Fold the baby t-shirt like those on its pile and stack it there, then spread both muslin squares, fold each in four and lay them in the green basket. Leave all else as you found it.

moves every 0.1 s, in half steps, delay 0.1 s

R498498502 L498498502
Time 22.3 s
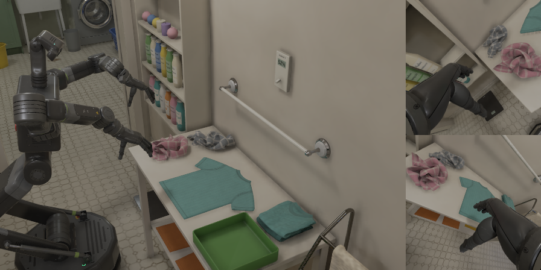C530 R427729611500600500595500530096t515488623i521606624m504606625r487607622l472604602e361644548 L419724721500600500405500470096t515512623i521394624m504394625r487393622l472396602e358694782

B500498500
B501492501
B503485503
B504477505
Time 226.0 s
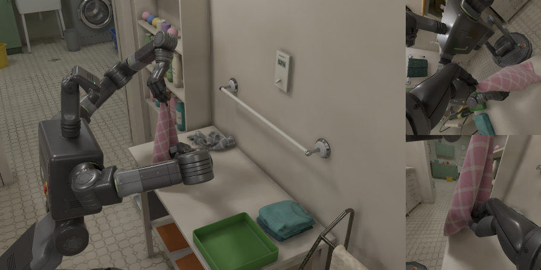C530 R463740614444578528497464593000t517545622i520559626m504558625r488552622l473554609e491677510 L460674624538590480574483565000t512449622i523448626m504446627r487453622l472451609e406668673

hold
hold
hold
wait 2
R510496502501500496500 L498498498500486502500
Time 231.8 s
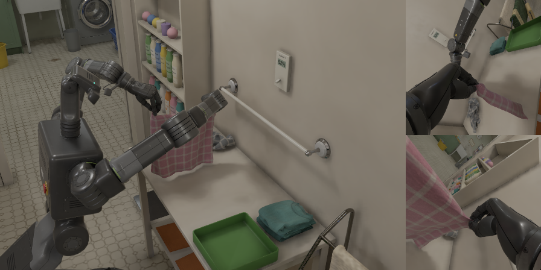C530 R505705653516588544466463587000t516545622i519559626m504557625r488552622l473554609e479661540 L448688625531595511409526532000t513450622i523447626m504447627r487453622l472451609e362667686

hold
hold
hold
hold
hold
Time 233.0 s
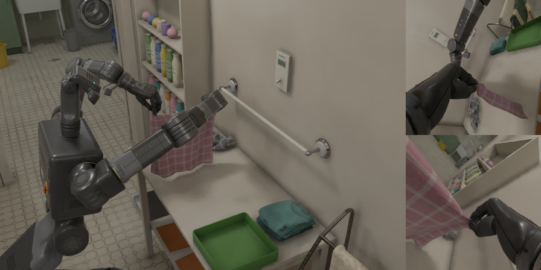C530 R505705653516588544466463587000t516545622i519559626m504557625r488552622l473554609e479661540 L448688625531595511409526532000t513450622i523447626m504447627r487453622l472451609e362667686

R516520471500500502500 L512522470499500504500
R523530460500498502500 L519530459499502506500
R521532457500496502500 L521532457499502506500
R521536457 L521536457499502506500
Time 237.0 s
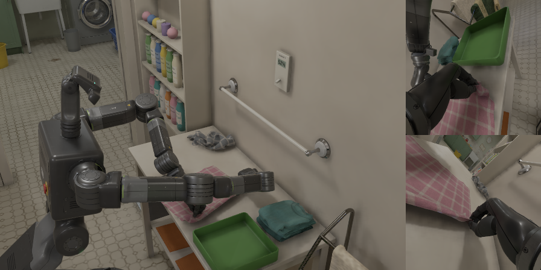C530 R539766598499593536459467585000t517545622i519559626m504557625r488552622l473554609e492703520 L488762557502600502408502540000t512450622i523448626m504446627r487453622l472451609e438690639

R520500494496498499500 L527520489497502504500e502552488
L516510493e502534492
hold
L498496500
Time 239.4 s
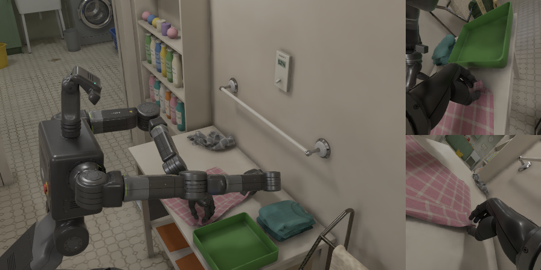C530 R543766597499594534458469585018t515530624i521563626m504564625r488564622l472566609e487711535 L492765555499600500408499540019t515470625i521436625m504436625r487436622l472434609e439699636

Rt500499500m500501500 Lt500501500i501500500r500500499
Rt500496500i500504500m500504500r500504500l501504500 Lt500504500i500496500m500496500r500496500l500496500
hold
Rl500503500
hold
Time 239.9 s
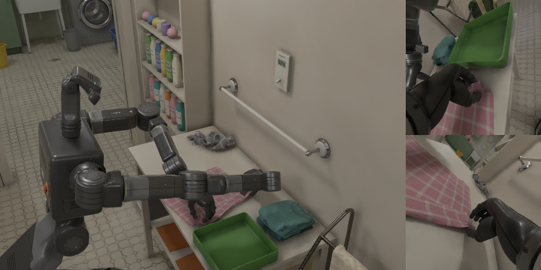C530 R543766597499594534458469585028t515525625i521568626m504569625r488569622l473571609e487711535 L492765555499600500408499540029t515475625i521431625m504431625r487431622l472429609e439699636

hold
hold
R494488499496502499500t500498500i500502500m500501500r500502500l500502500e514474470 L498490502t500501500i500499500m500498500r500499500l500498500
R494476499492504498500e524448446 L498478502e497502505
R493466496488506498500t500497500i500503500m500502500r500502500l500502500 L498470502t500503500i500498500m500498500r500498500l500497500e496506509
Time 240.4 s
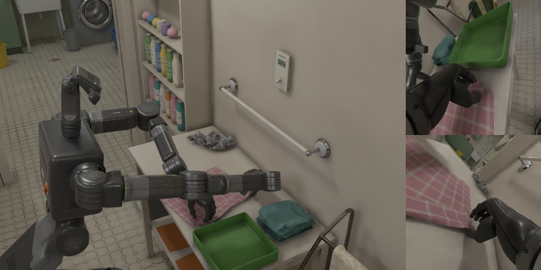C530 R543766597499594533458470586030t515524624i521569626m504570625r488570622l472572609e488710533 L492765555499600500408499540030t515476625i521430626m504431625r487430622l472428609e439699636

R491466496488506500500m500502500 L498470502498502500500t500502500e496508509
R492466498488504500500t501498500i500502500m500503500r500502500l500502500 L499470504t500503500i500498500m500498500r500497500l501498500e498500508
R494466499486504497500m500502500 L497468504i500498500
R494466499486504497500t500498500i500502500m500502500r500503500l500503500 L497468504t500503500i500497500m500497500r500497500l500498500
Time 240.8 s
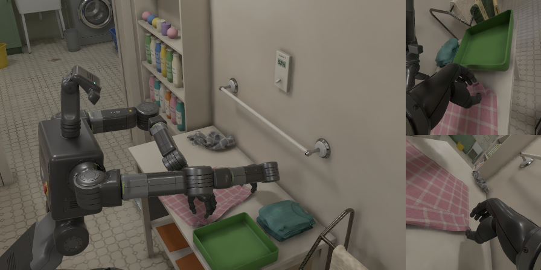C530 R543759596501597525462477589036t515522624i521572626m504572625r487572622l472574609e492698524 L493759556500600500409500541035t515478625i521428626m504428625r487428622l472425609e439699638

R496462497488506498500t500498500r500502500 L500466502500500498500t500502500i500498500m500498500
R496472499490504500500 L498476502r500499500
L496486501
R496496501498500500500
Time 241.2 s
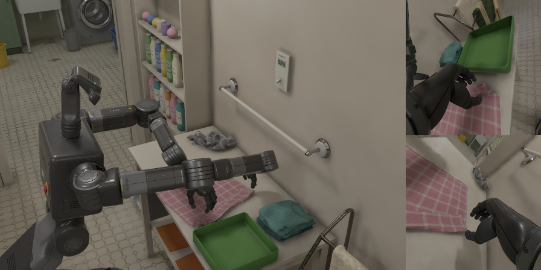C530 R542753595503599517464486592040t515520624i521574626m504574625r487575622l472577609e492690523 L492753556500600500409500541040t515481625i521426626m504426625r487425622l472424609e439696639

hold
hold
hold
hold
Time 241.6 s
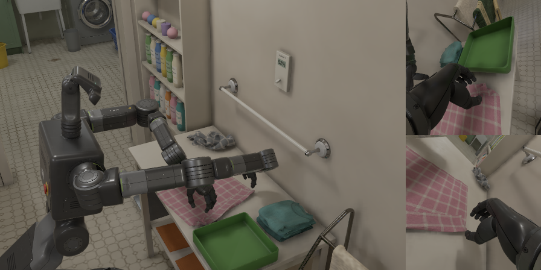C530 R542753595503599516464486592040t515520624i521574626m504574625r487575622l472577609e492690523 L492753556500600500409500541040t515481625i521426626m504426625r487425622l472424609e438696639

R495496503 L498498502
L499498504
R495496503
hold
hold
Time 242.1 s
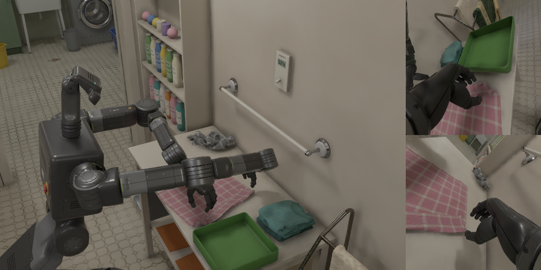C530 R542753596503599516464486592040t515520624i521574626m504574625r487575622l472577609e492690523 L493753556500600500409500541040t515481625i521426626m504426625r487425622l472424609e438696639

hold
R482498517506514499500t500501500i500499500m500499500r500499500l500499500 L481494521500490500500t500499500i500501500m500501500r500501500l500501500
R469498532511528498500r500498500l500498500 L467492540500480500500t500498500i500502500m500502500r500502500
R462496537513534497500t500506499i499497499 L459492549500474500500t500495499i500503499m500501500
R462496537515534497500t500502500i500498500m500498500r500498500l500498500 L460494547500474500500t500498500i500502500m500502500r500502500l500502500
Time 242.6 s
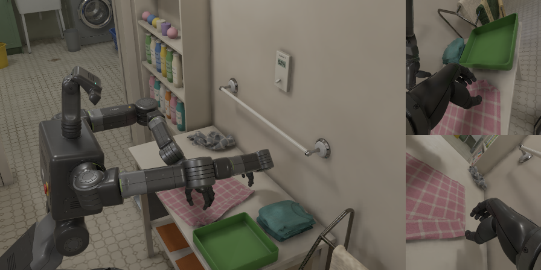C530 R540753599505598519473483595039t515520624i521573626m504573625r487574622l472576609e492686518 L490753560500600500406500535038t515480625i521427626m504427625r487426622l472424609e437696643

R464498537515534497500t500504500i500498500 L462496545500474500500t500497500i500502500m500501500e483492531
R466498538515534497500t500500501m500498500r500498500l501498500 L464498546500474500500t501494499i500503500m500502500r500502500l500502500
R466498538515534497500t500502500i500498500 L464498544500474500500t500499500i500501500m500501500
R466498536515534497500t500501500m500498500r500498500l500498500 L465498542500474502500t500496499i500503500m500502500r500502500l500502500
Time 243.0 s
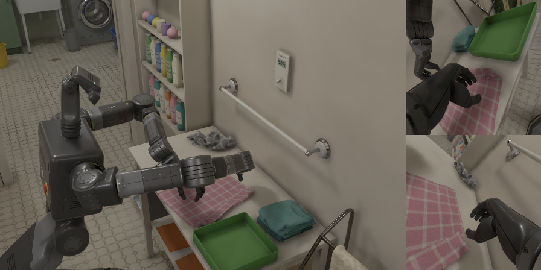C530 R533753607513596527497474596032t515524624i521571625m504571625r487572622l472574609e492681511 L482752570501600499401501516031t515475624i521430625m504428625r487428622l472426609e433695650

R468498536515534497500t500501500 L465496542502474502500t500502500i500501500
R468498536513534497500m500499500 L467496540502474500500t500498500i500501500
R468498536510534500500i500499500m500499500 L468498538500476500500t500502501m500501500r500501500e486496520
R470498537505530503500r500499500l500499500 L468500538500476500500t500502500m500499500l500501500
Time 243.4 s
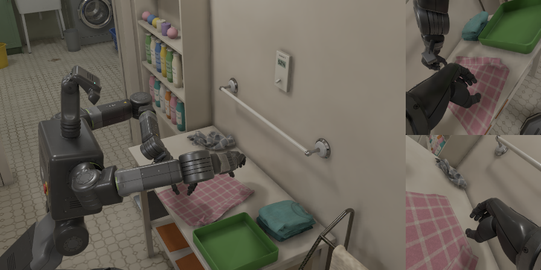C530 R526753615521592532519464591030t515525625i521570625m504570625r488570622l472572609e491677513 L475752578500600500400500497028t515474624i521432625m504430625r487430622l472428609e430695655

R472500537496528507500 L470500539502478500500t500501500m500501500
R471500539491526512500 L468504536502478500500m500499500r500501500
R471498539489524514500 L470504537500480500500t500495500i500502500m500501500
R474502537487524514500t500501500i500499500m500499500e453458590 L470506535500480500500t500499500i500501500m500502500
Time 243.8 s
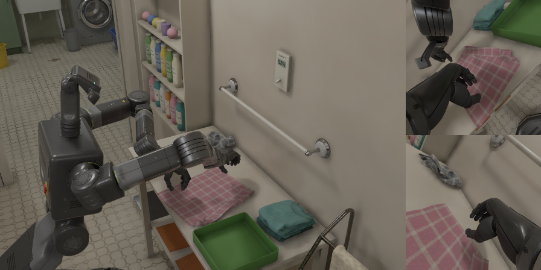C530 R520754622522594527540466585029t515525625i521569625m504569625r488569622l472571609e487669528 L469752586500600500402500481029t515475624i521432625m504430625r487431622l472429609e427695659

R474504536487524514500e454472584 L470508535500480500500t500498500i500502500m500501500
R474506536489524514500t500502500r500499500l500499500e461488571 L471510531500478502500t500502500i500499500m500501500l500501500
R477508534489524516500t500501500e464498564 L473512531500478502500i500499500
R477508534489524516500m500499500e467506561 L475510530502480500500i501500500m500499500r500501500
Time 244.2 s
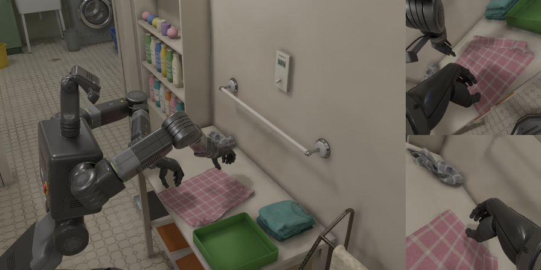C530 R515755630516597515557478579027t515526625i521568625m504568625r488569622l472571609e478663544 L463754594500600499406500466025t515473624i521433625m504432625r487431622l472429609e424698663

R475508534489524516500e473514550 L474512529502480500500i500501500m500501500
R473512533489524516500e486528536 L474514527500478500500
R477512532489524516500e498542528 L476516526500478500500t500499500e490512510
R480512528489524514500e503548523 L479516524502480500500e492506509
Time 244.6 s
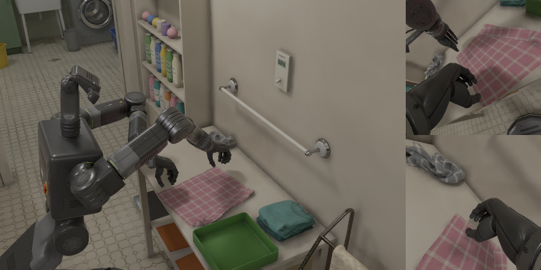C530 R510757637507600505571491570026t515526625i521568625m504567625r488568622l472570609e473665555 L458757600500600499412500452027t515474624i521433625m504432625r487432622l472430609e421700665

R487506516494516509500 L487508514i500499500e495504505
L493502503500496500500
hold
hold
